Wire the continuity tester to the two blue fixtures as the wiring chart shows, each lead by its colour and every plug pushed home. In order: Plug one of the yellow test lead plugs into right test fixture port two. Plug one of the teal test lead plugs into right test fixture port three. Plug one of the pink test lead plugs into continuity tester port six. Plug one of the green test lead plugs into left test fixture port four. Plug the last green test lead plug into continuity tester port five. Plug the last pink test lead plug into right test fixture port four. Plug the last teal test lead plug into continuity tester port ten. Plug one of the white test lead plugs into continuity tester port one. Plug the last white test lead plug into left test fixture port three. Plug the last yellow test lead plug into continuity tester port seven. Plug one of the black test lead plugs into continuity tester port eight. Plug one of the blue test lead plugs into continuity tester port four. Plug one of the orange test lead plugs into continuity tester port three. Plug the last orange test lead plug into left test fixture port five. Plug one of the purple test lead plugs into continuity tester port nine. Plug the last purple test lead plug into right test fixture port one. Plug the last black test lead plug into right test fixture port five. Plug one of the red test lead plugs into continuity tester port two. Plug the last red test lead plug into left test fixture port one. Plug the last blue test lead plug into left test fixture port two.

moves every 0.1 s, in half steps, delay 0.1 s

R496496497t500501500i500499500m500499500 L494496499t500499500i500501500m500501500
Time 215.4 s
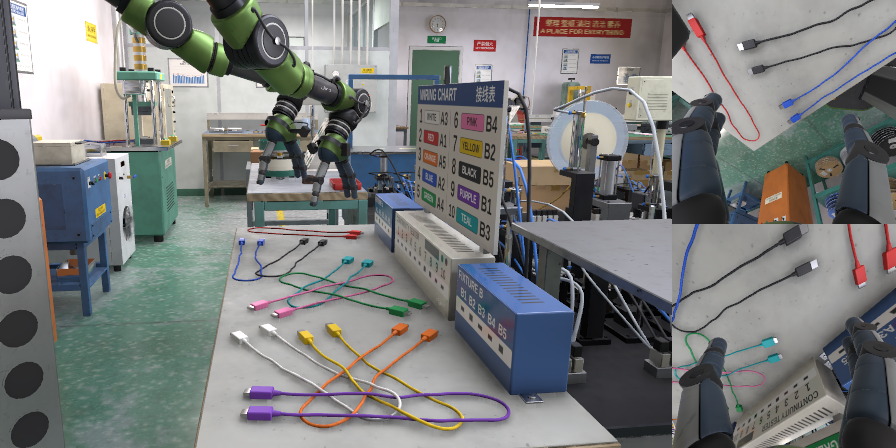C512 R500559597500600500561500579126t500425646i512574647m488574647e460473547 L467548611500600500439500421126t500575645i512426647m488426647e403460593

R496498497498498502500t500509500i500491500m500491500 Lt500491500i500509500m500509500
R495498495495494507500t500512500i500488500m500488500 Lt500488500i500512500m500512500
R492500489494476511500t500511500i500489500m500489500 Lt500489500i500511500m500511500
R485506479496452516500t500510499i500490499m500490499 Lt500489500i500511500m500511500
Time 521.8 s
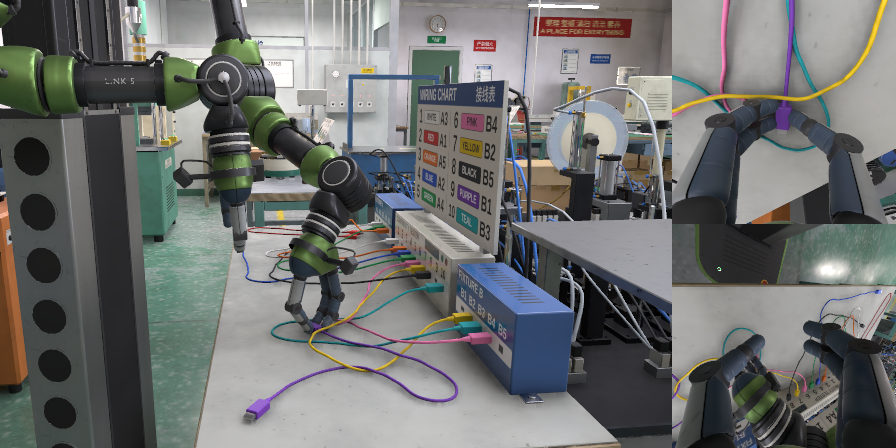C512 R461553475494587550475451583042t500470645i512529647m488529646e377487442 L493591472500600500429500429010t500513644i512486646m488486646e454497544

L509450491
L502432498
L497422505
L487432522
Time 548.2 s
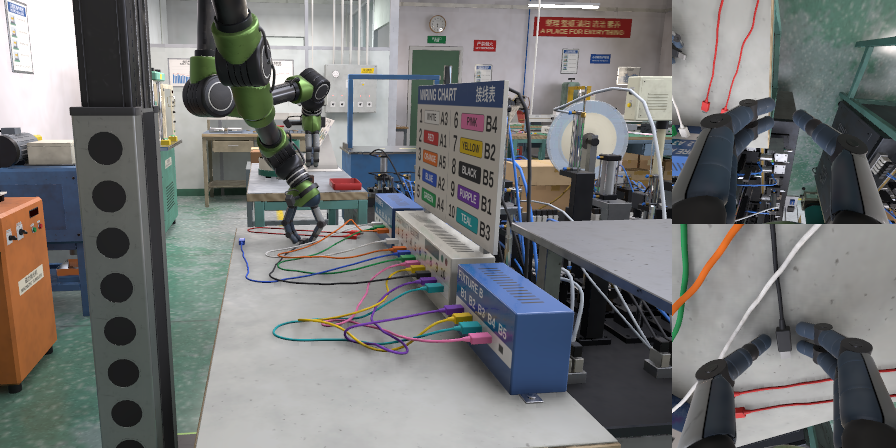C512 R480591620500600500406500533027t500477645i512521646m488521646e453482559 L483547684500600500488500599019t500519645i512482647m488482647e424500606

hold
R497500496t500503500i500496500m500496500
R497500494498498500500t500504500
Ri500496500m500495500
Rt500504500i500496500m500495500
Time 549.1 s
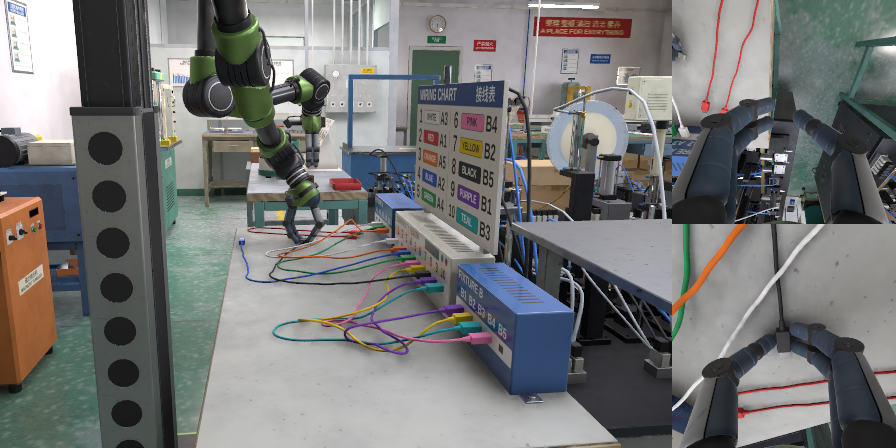C512 R480591620500600500405500532014t500483645i512515646m488514646e453482559 L483547684500600500488500599019t500519645i512482647m488482647e424500606

Rt500505499i500496499m500496499
Rt500516493i500488495m500488495
Rt500527486i500481491m500481491
Rt500528484i500479489m500479489
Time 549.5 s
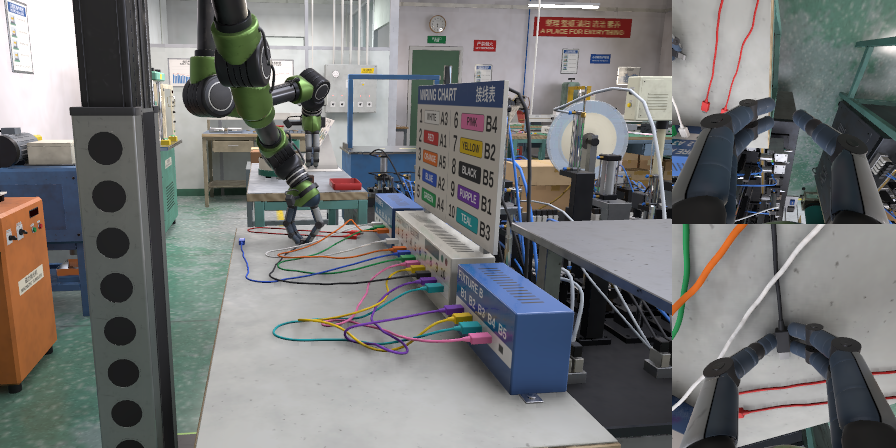C512 R480591620500600500405500532011t500485645i512513646m488512646e453482558 L483547684500600500488500599019t500519645i512482647m488482647e424500606

Ri500478489m500478489 Lt500504501i500496500m500496500
R498494496t500526486
R495488495500502500500m500477489 Lt500504500
R472486495502508504500
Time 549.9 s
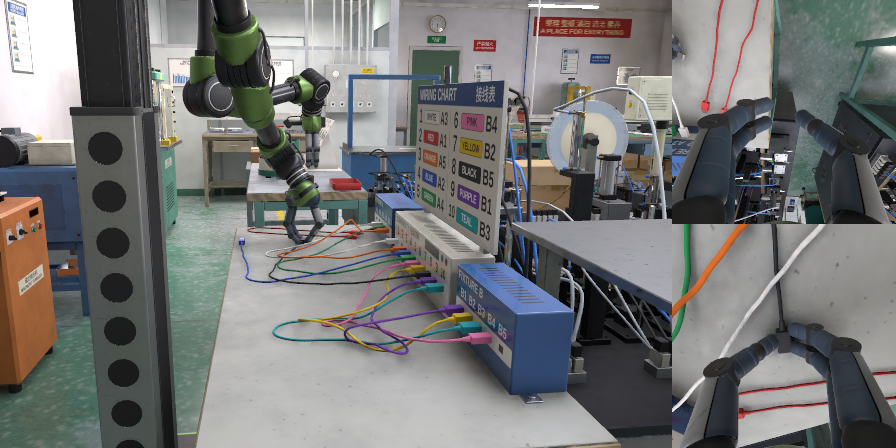C512 R480591619500600500405500532009t500486644i512513646m488513646e452483557 L483547685500600500488500599026t500522646i512479647m488479647e424500606

R443486491505514509500
R410488477506524515500
R386488460508530519500 L499500494
R373486434505534523500 L509510477502502500500
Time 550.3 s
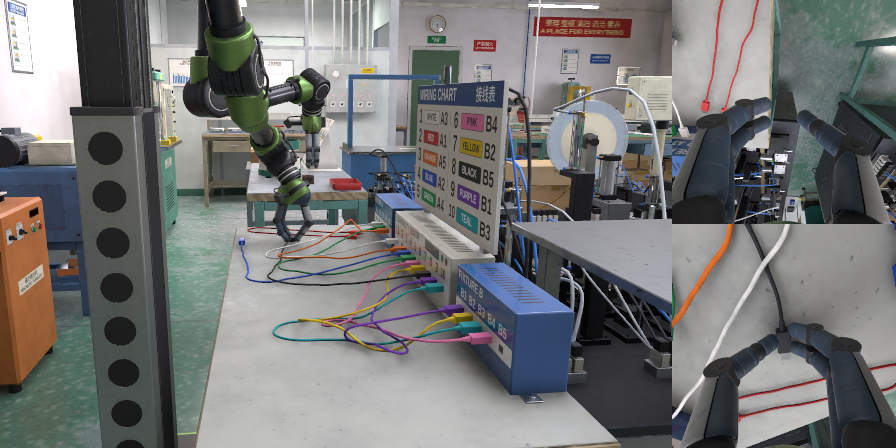C512 R471589618495600502409495540009t500486644i512513646m488513646e450487552 L483547685500600500488500599028t500523645i512478647m488478647e424500606

R374482412503534525500 L522524454502504502500
R395474387503530523500 L541542424502512502500
R423466368502526518500 L557558398500518502500
R455456354503520512500 L569570377498526500500
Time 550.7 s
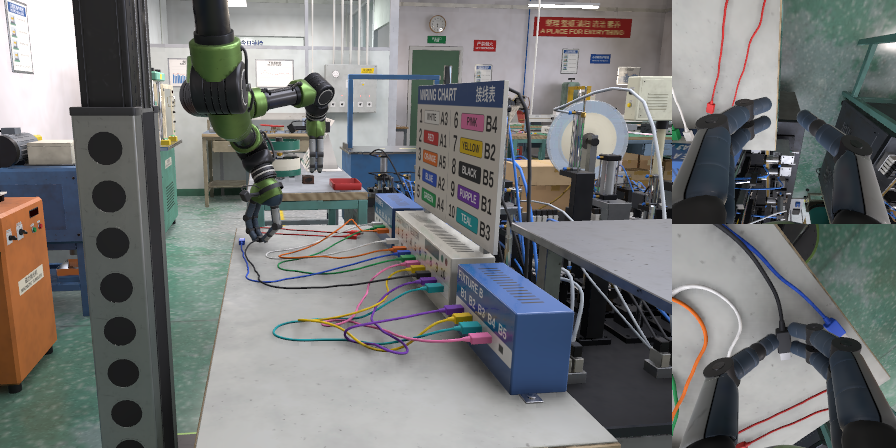C512 R452586604484599507419483555009t500486644i512513646m488513646e445495533 L487552677499600501492499600028t500523645i512478647m488478647e422499606

R482446347503514506500 L577574364496532500500
R503442345504508500500 L582568353496538498500
R517440345504506498500 L581560349497538496500
R525446344504508498500 L575568360497534496500
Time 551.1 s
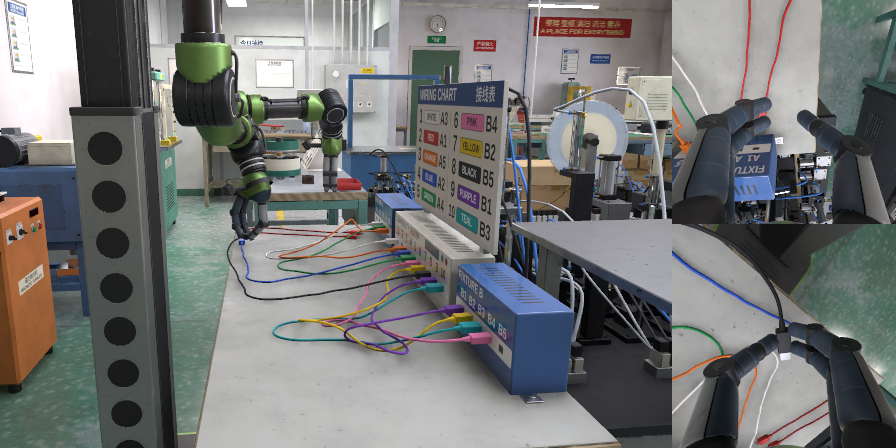C512 R449578581482598510424479561009t500486644i512513646m488513646e444500505 L500563656499600500509500600028t500523645i512478647m488478647e418499608

R527450340504512498500 L565584379496528498500
R531458341502518498500 L549590411498518498500
R535462341500522498500 L532584439500512498500
R547466345498524498500 L516558466
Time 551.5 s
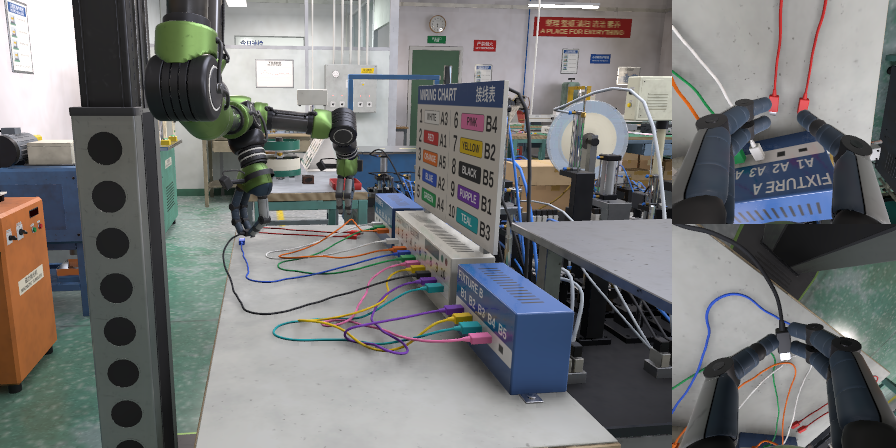C512 R453570556483598514428478566009t500486644i512513646m488513646e442497478 L510576638499600500523500597028t500523645i512478647m488478647e422500612

R557468350496526498500 L506532485
R566470357493528495500t500525487i500477488m500477488
R573472364489532495500
R578476372487532494500
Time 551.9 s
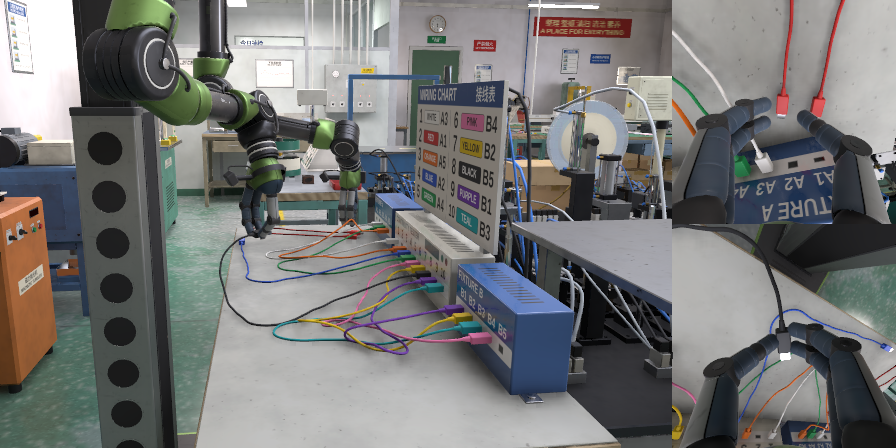C512 R463565532486598514438480576009t500486644i512513646m488513646e428489462 L511582635500600500525500597028t500523645i512478647m488478647e425500613

R581482379484532496500
R585488383482530498500
R591492384482528500500
R597496381481528504500
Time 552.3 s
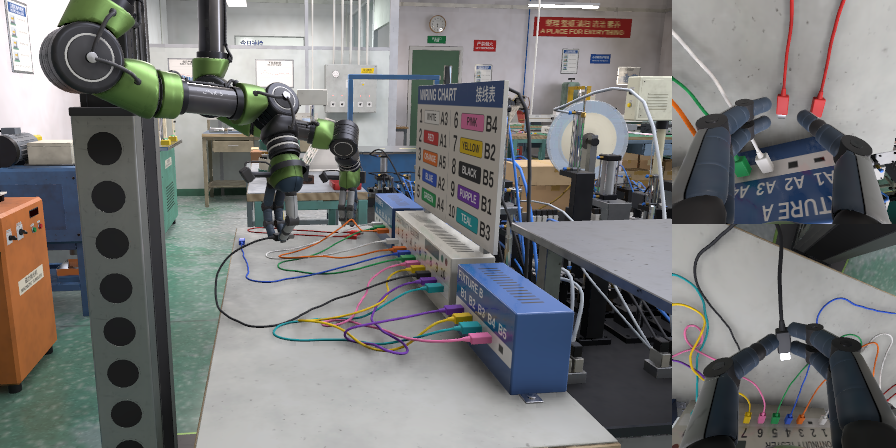C512 R478562511489599508454487588009t500486644i512513646m488512646e403487480 L511582635500600500525500597028t500523645i512478647m488478647e424500613

R604498378481528506500
R608500374481528508500
R612500373481528510500
R612500371483526508500
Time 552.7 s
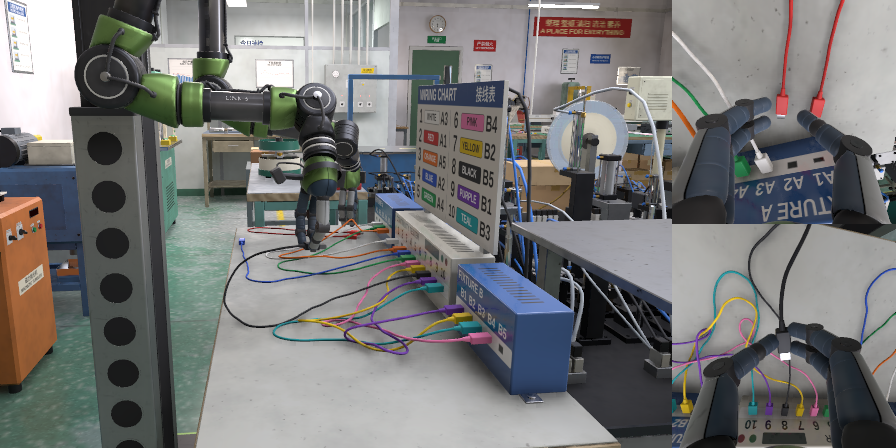C512 R492562494486599503467493594009t500486644i512513646m488512646e407492498 L511582635500600500525500597028t500523645i512478647m488478647e424500613

R609498368485524506500
R599500363490520503500
R586502353494518497500
R575508348499514492500
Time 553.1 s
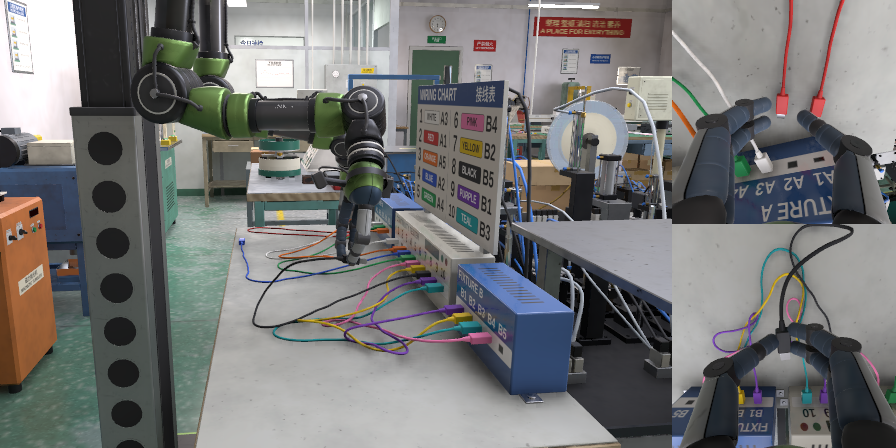C512 R509563474483599499479498598009t500486644i512513646m488512646e428499506 L511582635500600500525500597028t500523645i512478647m488478647e424500613

R563514342501512488500
R565518345504510486500
R574526354504508486500
R587534367504504486500
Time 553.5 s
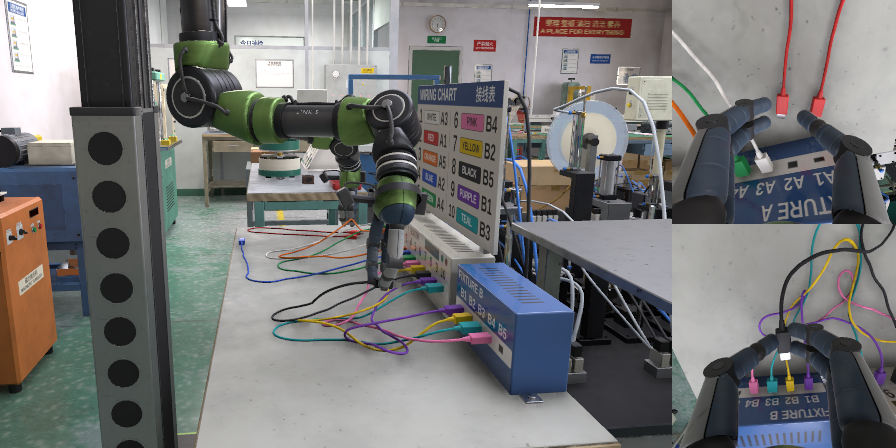C512 R520565450488599502486496599009t500486644i512513646m488512646e444500504 L511582635500600500525500597028t500523645i512478647m488478647e424500613

R598544387504500484500
R598550409504498486500
R585550432502496486500t500524488m500476488
R564540455
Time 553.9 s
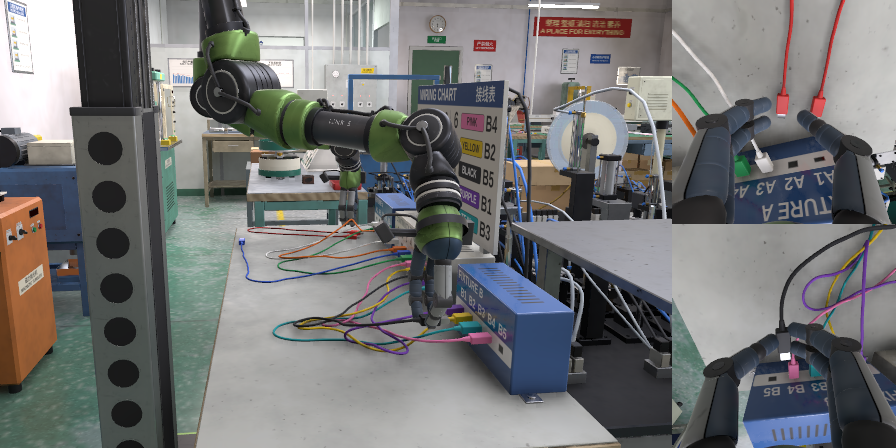C512 R535573432495600505487494599009t500486644i512513646m488512646e461498493 L511582635500600500525500597028t500523645i512478647m488478647e424500613

R539524475499496492500
hold
hold
hold
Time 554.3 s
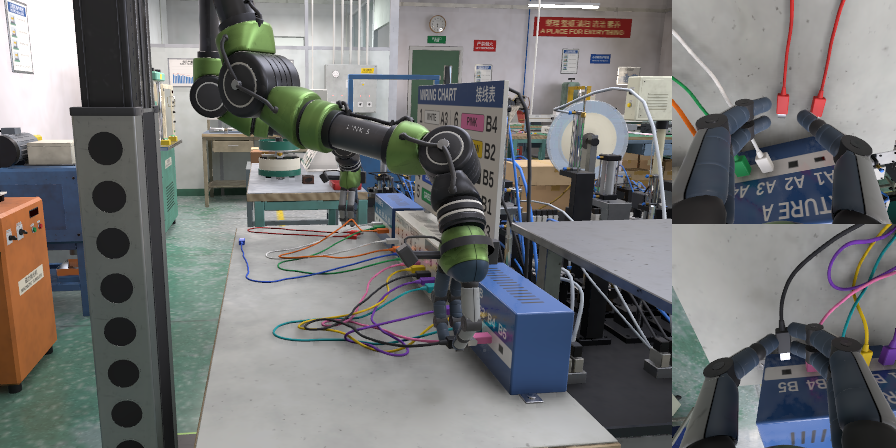C512 R541577428498600505485495599009t500486644i512513646m488512646e469495487 L511582635500600500525500597028t500523645i512478647m488478647e424500613

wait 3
L500500502
R500498504
hold
L498500502
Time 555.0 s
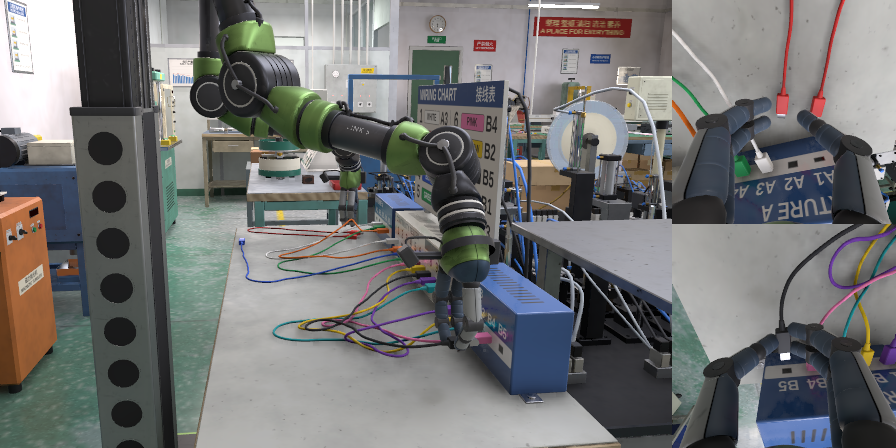C512 R542577428499600505484495599009t500486644i512513646m488512646e470495487 L511582635500600500525500597028t500523645i512478647m488478647e424500613

hold
L498500502
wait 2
R502500502
R510506501502498500500
R518512502504498500500
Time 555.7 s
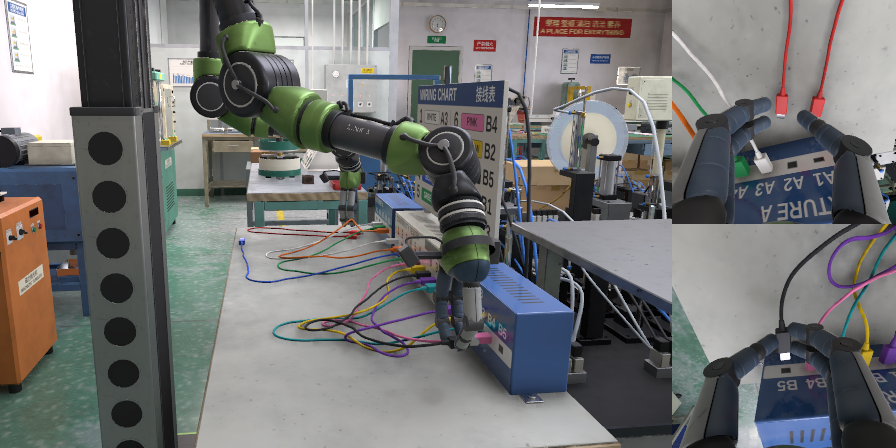C512 R542577428499600505484495599009t500486644i512513646m488512646e470495487 L511582635500600500525500597028t500523645i512478647m488478647e425500613

R524516503506498501500
R526514503
R524510503504500500500
R520506502i500476487m500476487
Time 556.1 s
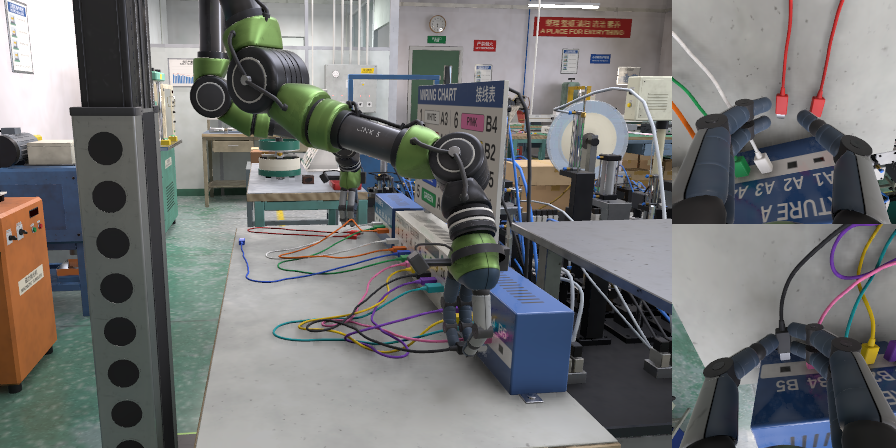C512 R545580429498600507483493598009t500486644i512513646m488512646e474493485 L511582635500600500525500597028t500523645i512478647m488478647e425500613

R516502504
R514500504
R514498504
R516496502
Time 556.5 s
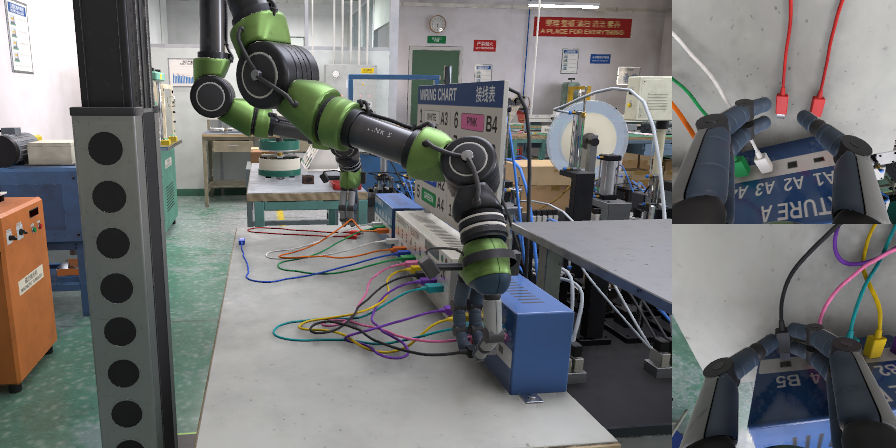C512 R548581429498600508484491598009t500486644i512512646m488512646e478492483 L511582635500600500525500597028t500523645i512478647m488478647e424500613

R518498504
R518498504
R518498504
R518498502500498498500
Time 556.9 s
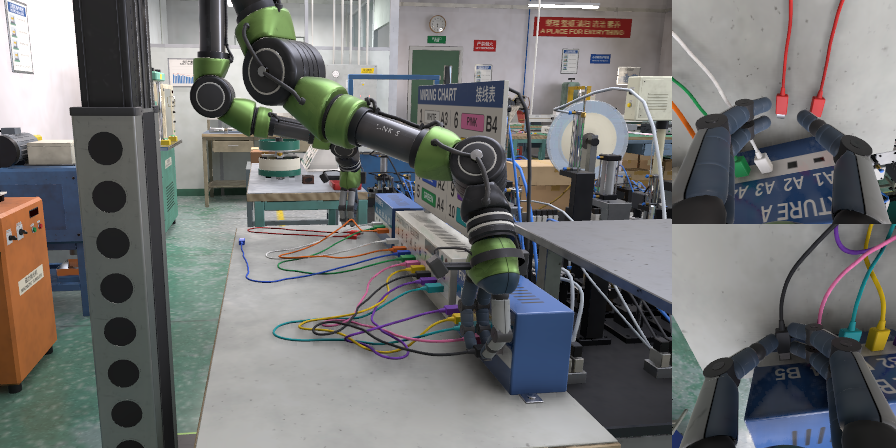C512 R551581429498600508484491598009t500486644i512512646m488512646e480490482 L511582635500600500525500597028t500523645i512478647m488478647e424500613

R516498502500494498500
R516498502500492498500
R518498502500492498500
R520498502500492498500
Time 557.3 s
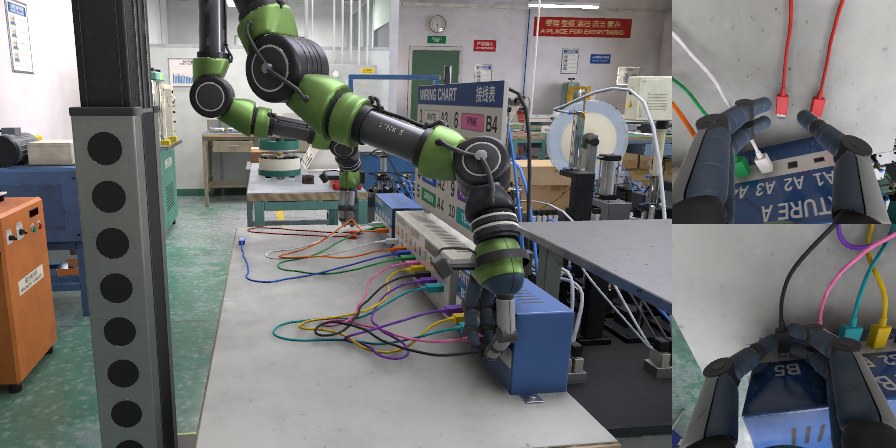C512 R552581429498600509482491598009t500486644i512512646m488512646e482489482 L511582635500600500525500597028t500523645i512478647m488478647e425500613

R520496504500492498500
R522496505
R520498504500494498500t500527486i500478490m500479490
R520498504
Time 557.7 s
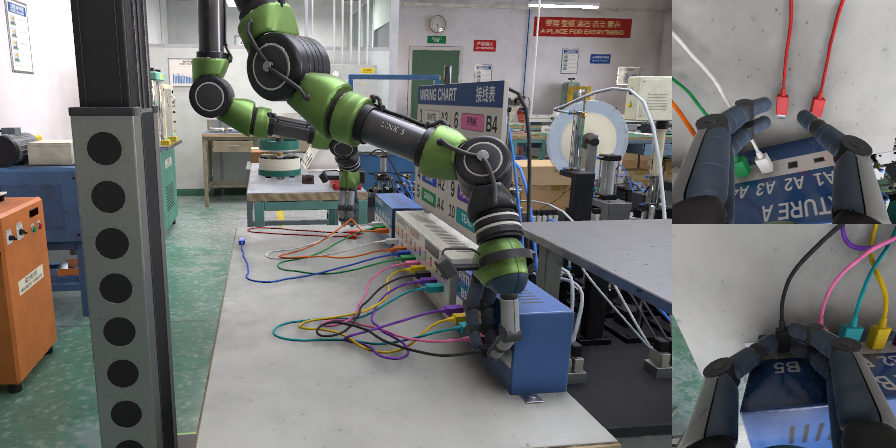C512 R553581429497600509478491597009t500486644i512513646m488512646e483489481 L511582635500600500525500597028t500523645i512478647m488478647e425500613

R522498505
hold
R522496505
hold
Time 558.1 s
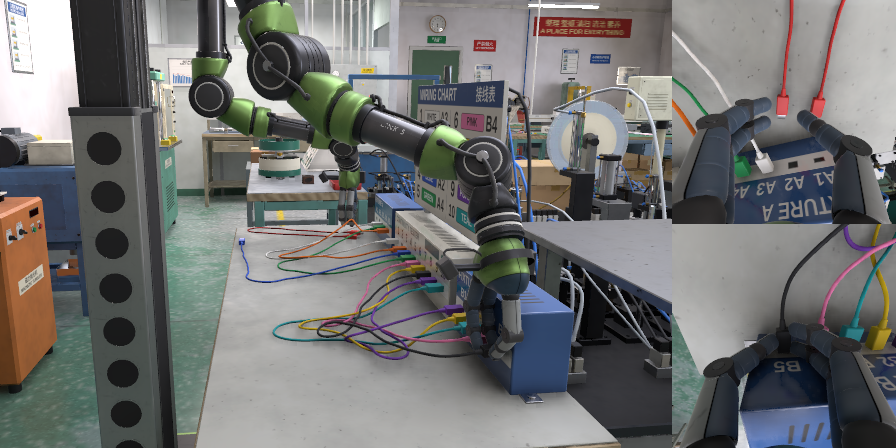C512 R553581429497600509476491597009t500486644i512513646m488512646e483489481 L511582635500600500525500597028t500523645i512478647m488478647e425500613

hold
R510496503t500515493i500487495m500488495 L502518498500498502500
R498496502t500501500i500499500m500499500 L502536496
R496498502t500499500i500501500m500501500 L502546496
Rt500498500i500502500m500502500 L502548498
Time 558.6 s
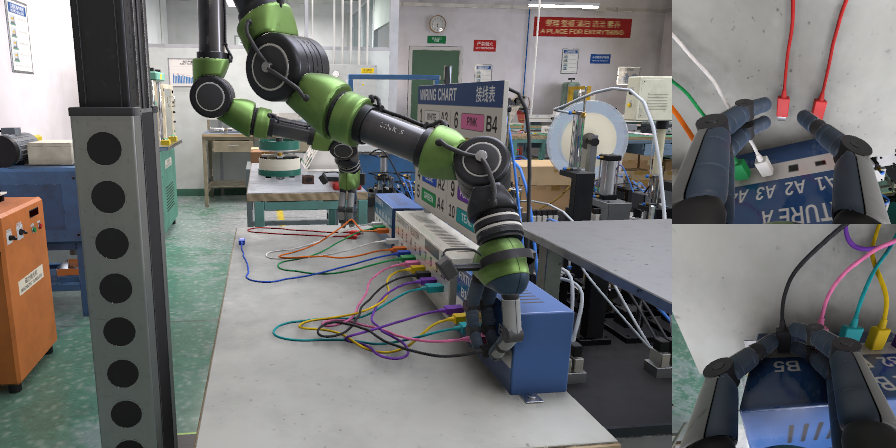C512 R553581429498600509476491597011t500485644i512514647m488513646e482489481 L511584634500600500525500597028t500523645i512478647m488478647e426500613

L500540500
L498530502
hold
hold
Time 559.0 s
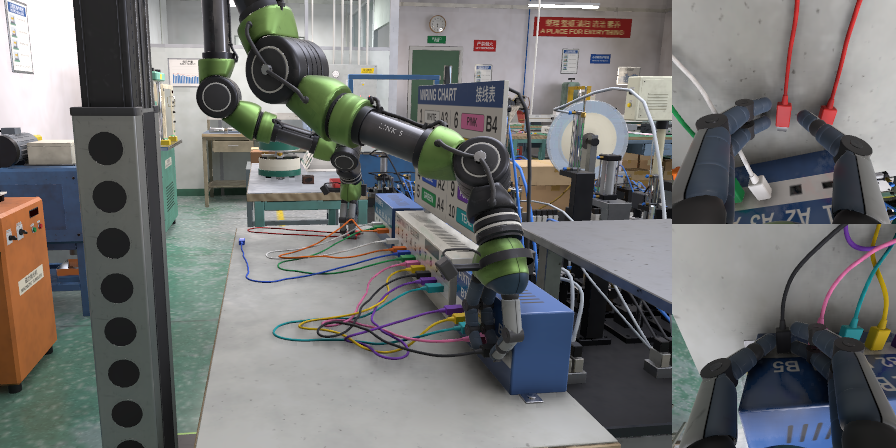C512 R553581430498600509476491597015t500483644i512516647m488514646e481490482 L512591634499600500524500597028t500523645i512478647m488478647e428500613

Rm500501500 L498504502
Rt500501500
Rm500501500
hold
R500496502t500501499m500501500 Lt500496500i500504500m500504500
R498492502 L498502500i500505500m500505500
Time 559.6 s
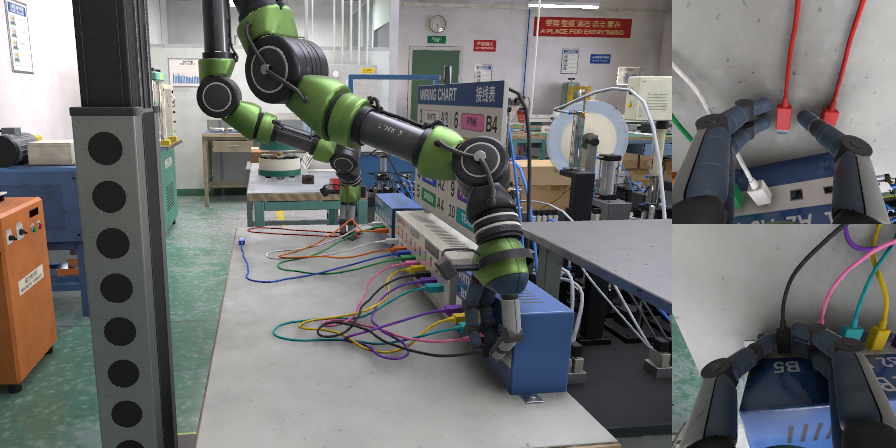C512 R553581429498600509476491597015t500483644i512516647m488514646e481490482 L511591634499600500524500597028t500523645i512478647m488478647e429500613

R498484502m500501500 L498500500t500495500i500505500
R498474502 L498500500t500495500i500505500m500505500
R496462502 Li500505500m500505500
R494456501 Lt500495500i500505500m500505500
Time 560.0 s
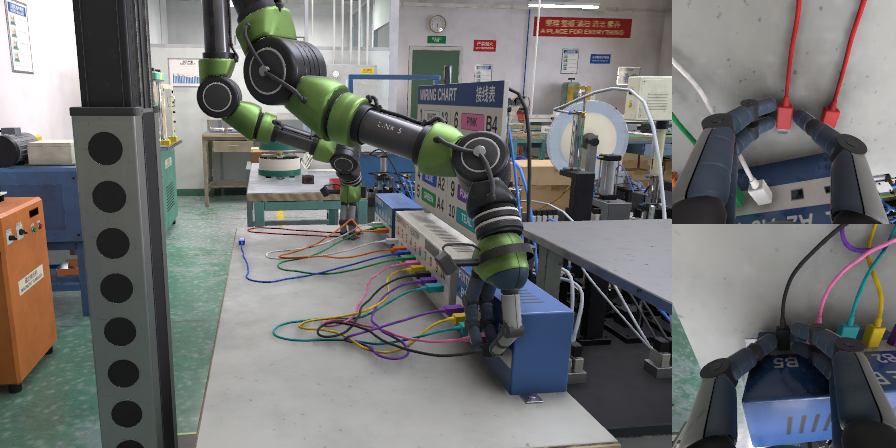C512 R553579429498600509476491597015t500484643i512516647m488516646e480490482 L512591634499600500525500597017t500518645i512484647m488484647e429500613

R488450501500498502500t500501501 L498502500t500500501i500505500m500505500
R472448497495488505500m500499500 Lt500494498i500505498m500505498
R458448495495478507500t500499501i500502500m500501500 L498502502t500482492i500514494m500514494
R448454494498482502500t500498501 L498496502t500471485i500522490m500522490
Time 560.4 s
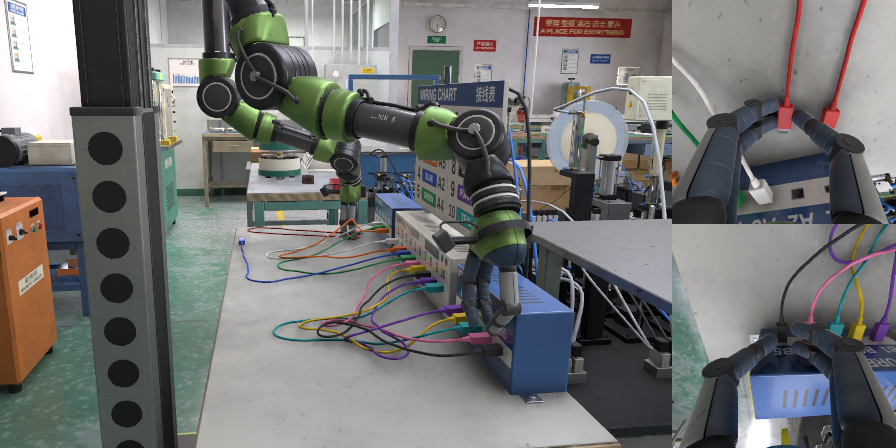C512 R551571429496600507473492596014t500484644i512516647m488515646e477492484 L512591634499600500524500597013t500517646i512487647m488487647e429500613

R444460493503494494500m500502501 L496486502t500470483i500524488m500523488
R442462495503510492500t500498501 L480470496m500523489
R440464497502518496500 L465456486500498500500
R456474499502516498500 L458434465500490500500
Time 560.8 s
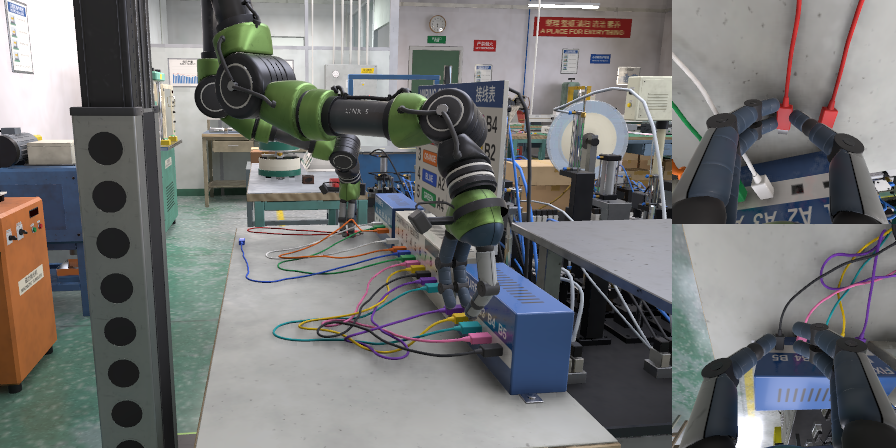C512 R542565428498600508471492595018t500482645i512518647m488517647e468496488 L510589633499600500524500597010t500514644i512487647m488487646e427500613

R472484501t500499500 L461416441500482500500
L478404415498476500500
L497404393496474502500
L511422372492476503500
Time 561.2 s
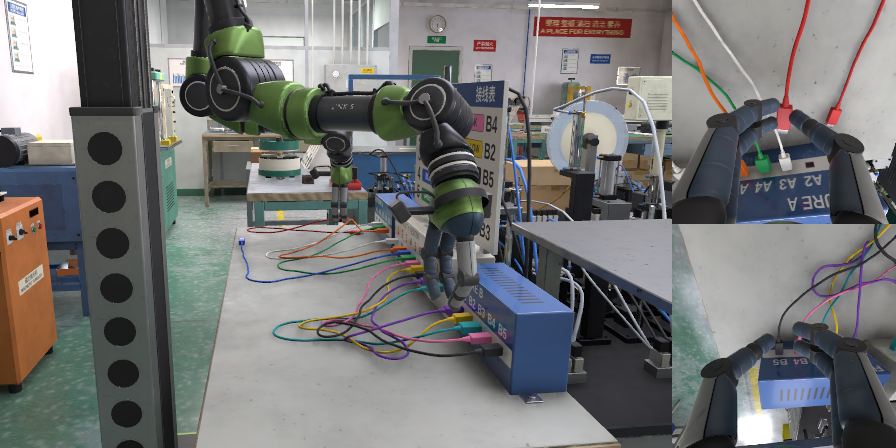C512 R538562428499600509476491597019t500481645i512518647m488517647e464497490 L505576624500600500515500599010t500514644i512487647m488487646e419499614

L523444358492482501500
L530466349492486501500
L539480346494486501500
L547490345494484503500
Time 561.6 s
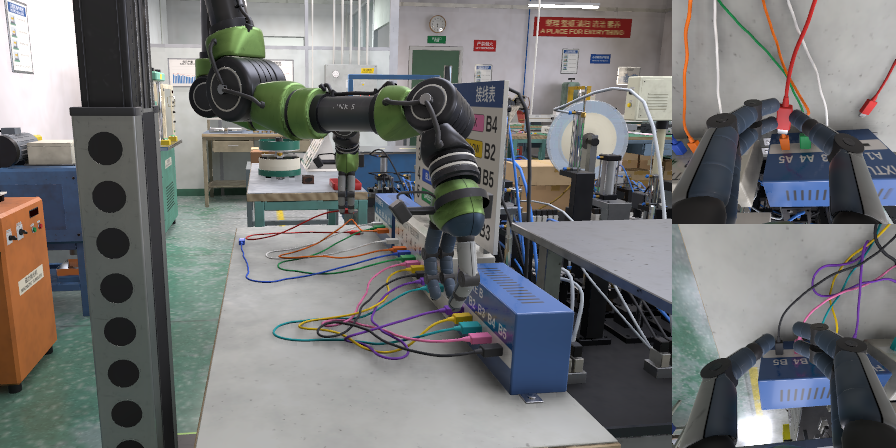C512 R538562428499600509476491597019t500481645i512518647m488517647e464497490 L509567602500600497505503600010t500514644i512487647m488487646e425500615

L553498349496480503500
L555522364494480501500
L552544383494482499500
L545556415494488497500
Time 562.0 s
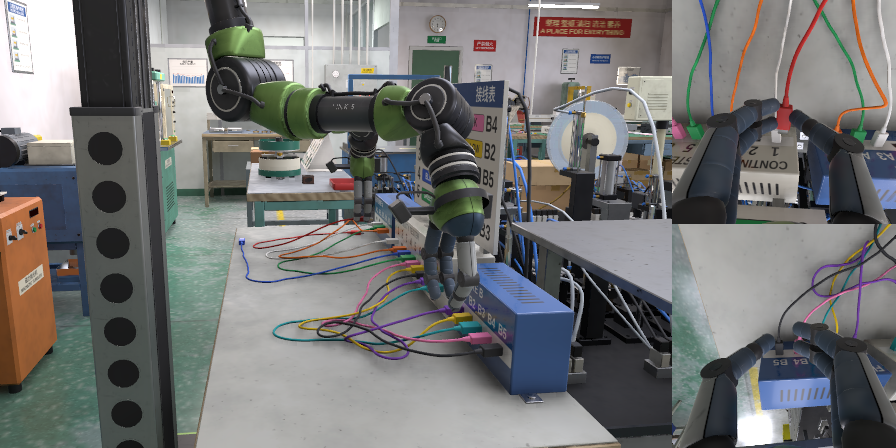C512 R538562428499600509476491597019t500481645i512518647m488517647e464497490 L518570576500600494494506600010t500514644i512487647m488487646e446499605

L537554442496492498500
L524536467
hold
L505506495
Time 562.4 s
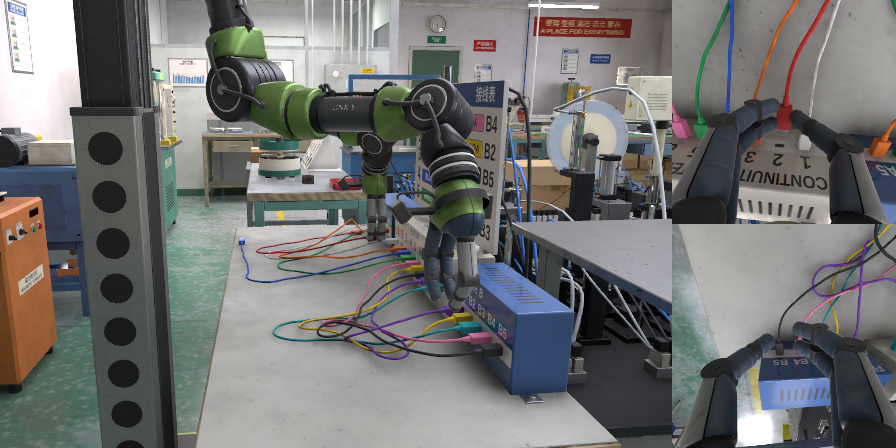C512 R538562428499600509476491597019t500481645i512518647m488517647e464497490 L523576569500600493490507599010t500514644i512487647m488487646e453496599

L500502500498500500500
hold
hold
L500500502
L508506503
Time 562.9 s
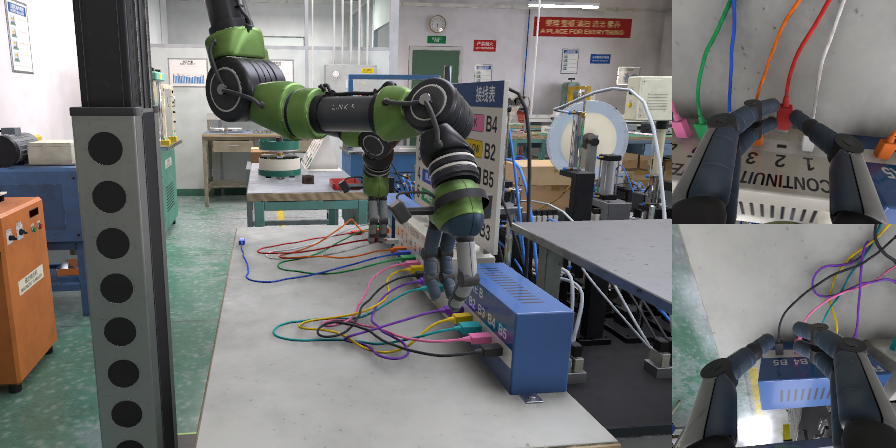C512 R538562428499600509476491597019t500481645i512518647m488517647e464497490 L524577568501600492490508599010t500514644i512487647m488487646e454496599

L516510502
L524514503502498498500
L526516503
L526514505
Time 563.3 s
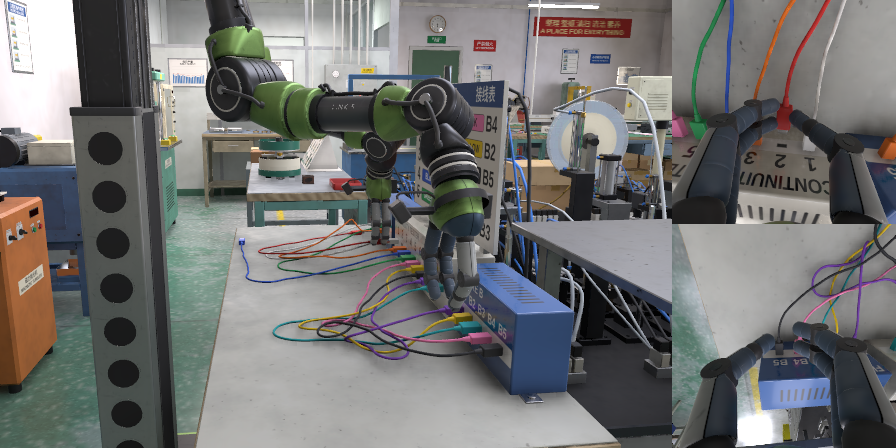C512 R538562428499600509476491597019t500481645i512518647m488517647e464497490 L526578568501600493490508599010t500514644i512487647m488487646e457495598

L524508505
L522504505
R498498502 L520500504
L518500504
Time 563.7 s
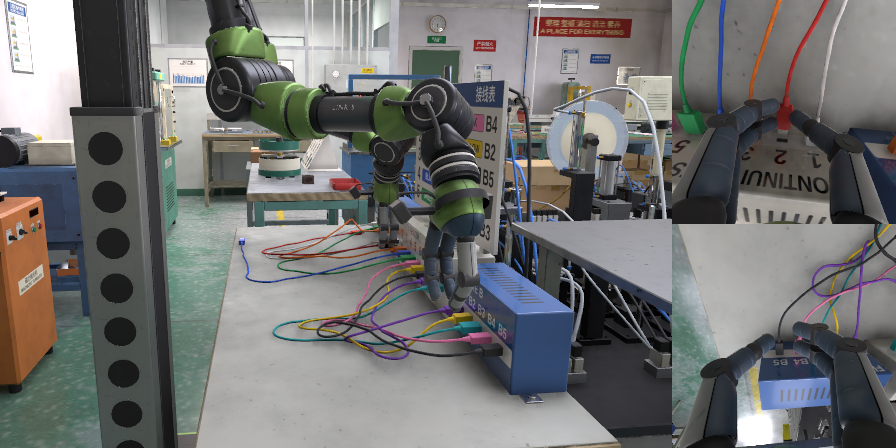C512 R538562428499600509476491597019t500481645i512518647m488517647e464497490 L530580569501600493489507599010t500514644i512487647m488487646e461494596

L518500504
L518500504
L518498504
L516498504
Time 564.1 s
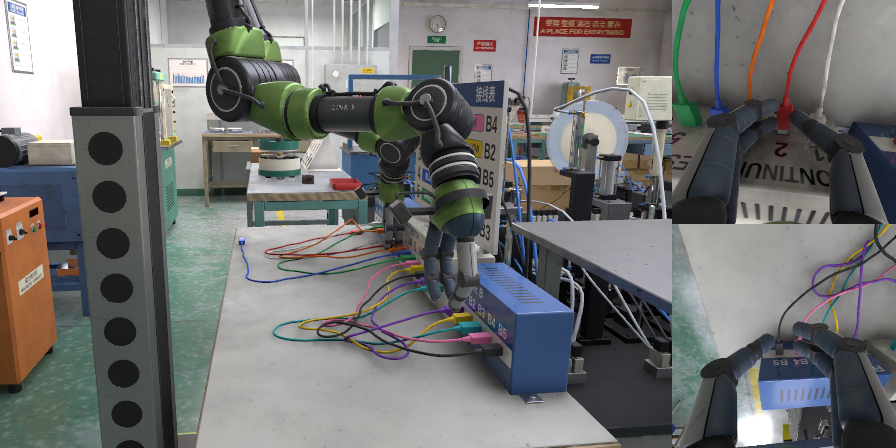C512 R538562428499600509476491597019t500481645i512518647m488517647e464497490 L533581569501600493489507599010t500514644i512487647m488487646e464492595

L518498504
L516498502
L516498502
L518498502500502498500
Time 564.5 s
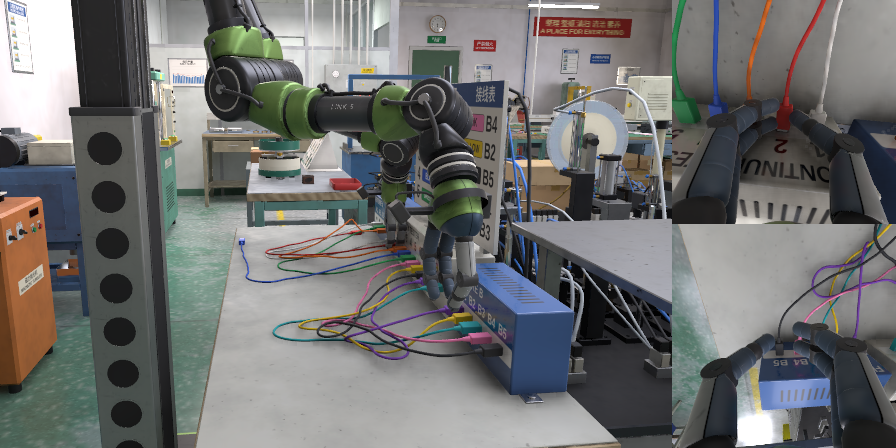C512 R538562428499600509476491597019t500481645i512518647m488517647e464497490 L534581570500600493490507599010t500514644i512487647m488487646e466491594

L518498502
L516498502500504498500
L516498502
L518498502
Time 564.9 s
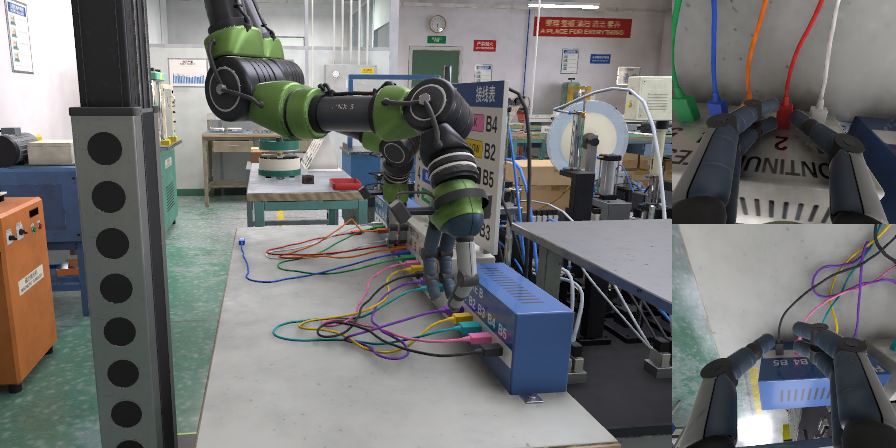C512 R538562428499600509476491597019t500481645i512518647m488517647e464497490 L535581570501600494491506599010t500514644i512487647m488487646e466491594

hold
hold
hold
L508498501t500485494i500513495m500512495
L498498500t500501500i500501500m500501500
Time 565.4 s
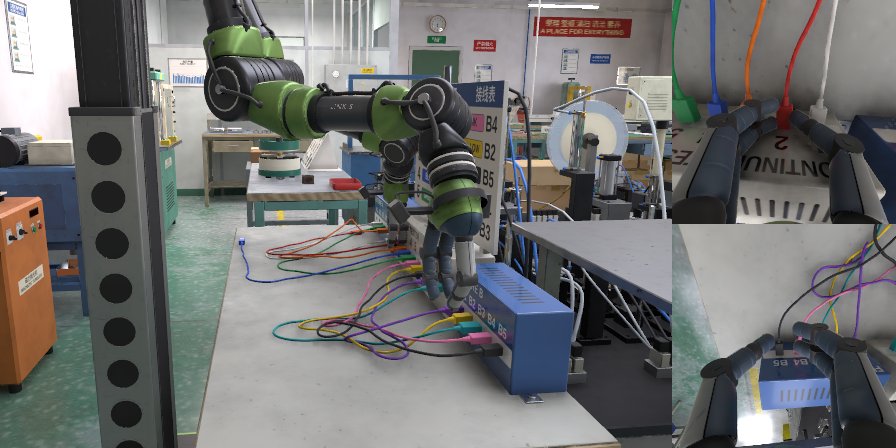C512 R538562428499600509476491597019t500481645i512518647m488517647e464497489 L535581570500600494492506599010t500514644i512486647m488487646e467491594

L496498500t500502500i500499500m500499500
Lt500503500i500498500m500498500
L496494500
L496486500
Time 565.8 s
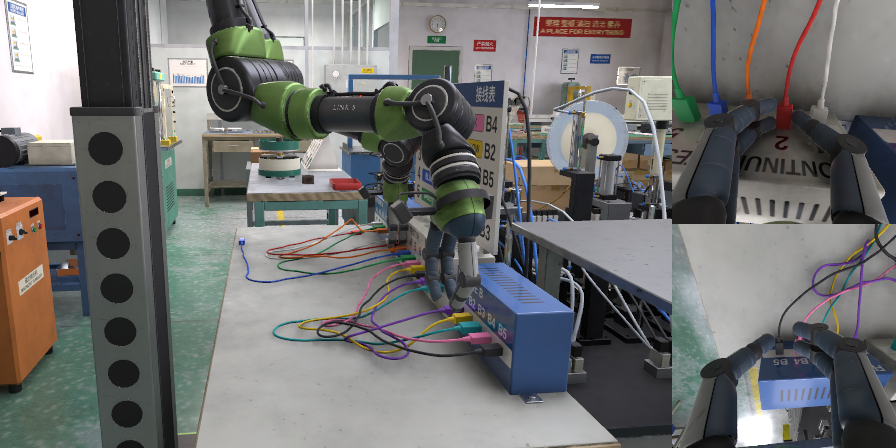C512 R538562428499600509476491597019t500481645i512518647m488517647e464497490 L535580570501600494492506599015t500517644i512484647m488485647e465492594

L496474500m500499500
L496464502m500499500
L492456501t500499500
L488454503500502502500i500499500m500499500
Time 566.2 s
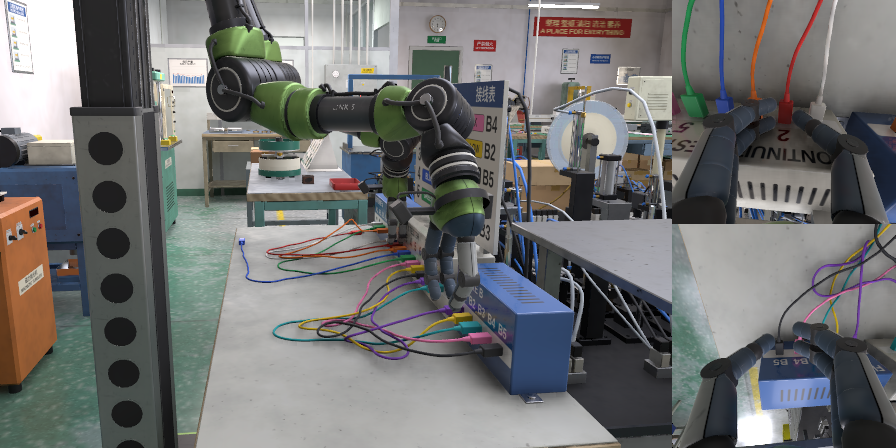C512 R538562428499600509476491597019t500481645i512518647m488517647e464497490 L535577569501600494492506599017t500518644i512484647m488484647e464492595

L475454509500512504500t500500501i500498500m500498500
L463458522500522504500t500501501
L453462553503532506500t500502501
L453466585505536507500
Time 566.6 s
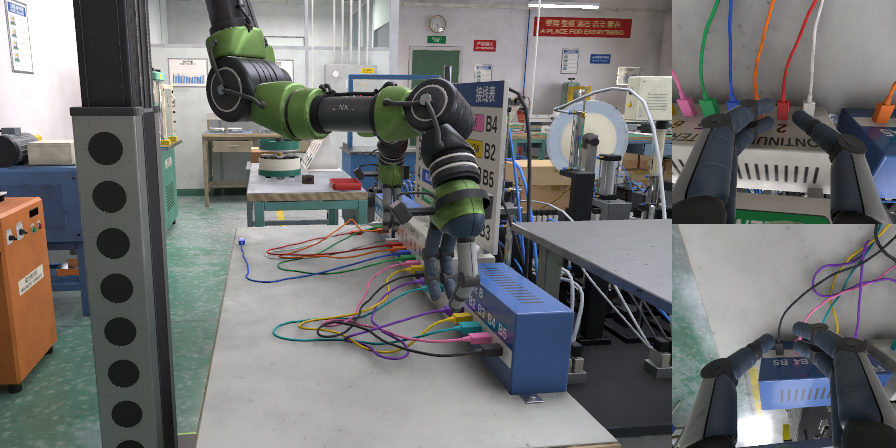C512 R538562428499600509476491597019t500481645i512518647m488517647e464497490 L531570571499600493499507600018t500518645i512482647m488482647e459495598

L459478622506518503500
L468490647502496496500
L470498664503476494500
L468500667502464496500
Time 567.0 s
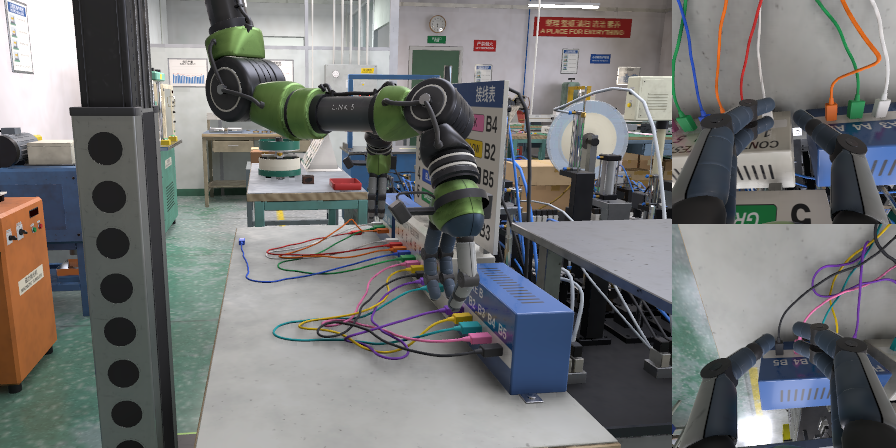C512 R538562428499600509476491597019t500481645i512518647m488517647e464497490 L525566590498600496507505600020t500519645i512482647m488482647e447498606

L464498667504460498500
L460496666506458501500
L460504666506456499500
L462520663505456495500
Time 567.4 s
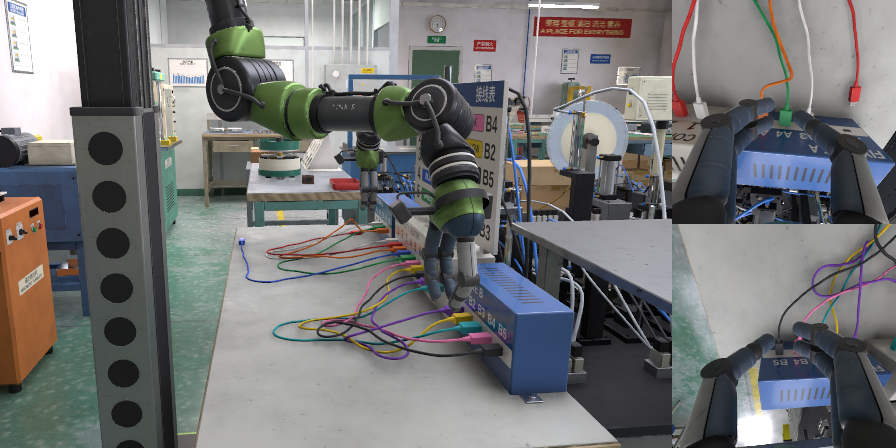C512 R538562428499600509476491597019t500481645i512518647m488517647e464497489 L520566617500600497486503599020t500519645i512482647m488482647e438500612

L466546645505460495500
L473568622504470497500
L481578588504480500500
L487574561504488502500
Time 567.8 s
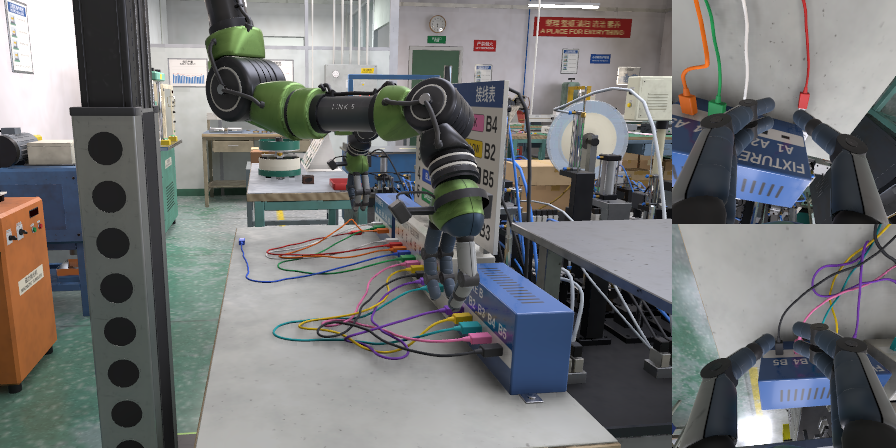C512 R538562428499600509476491597019t500481645i512518647m488517647e464497489 L515575640502600498465502594020t500519645i512482647m488482647e436500614

L492550533
L494528515502496502500
L497510506
hold
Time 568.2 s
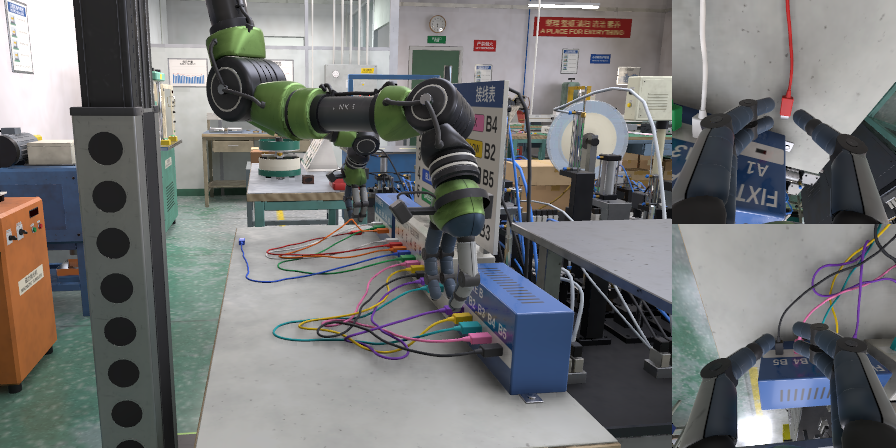C512 R538562428499600509476491597019t500481645i512518647m488517647e464497490 L514581645500600499462501593020t500519645i512482647m488482647e439500615

hold
hold
L503518506502506500500t500504500i500496500m500496500
L505534511502512500500
L505546511m500497500
